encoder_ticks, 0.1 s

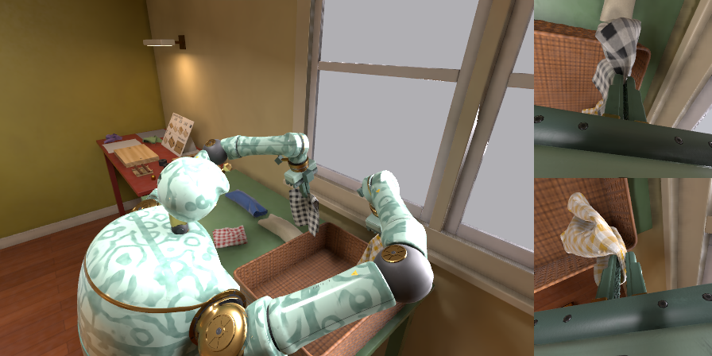R joints 131 34 -111 84 -109 86 -67, 635 -207 297, 44 0 -90, 90 1 44, 9. L joints 126 21 -95 80 132 -109 4, 585 96 325, 32 1 -95, 95 1 32, 3. Torso joints 278. Base. Camera -75 -550 819, 54 72 -43, 80 -60 0
3542,2432,781,3004,813,3026,1283,9,3481,2286,971,2960,3550,806,2098,3,278,0,0,2048

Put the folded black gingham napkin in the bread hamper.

3577,2442,776,2999,836,3075,1235,6,3470,2254,976,2919,3529,815,2087,0,278,0,0,2048
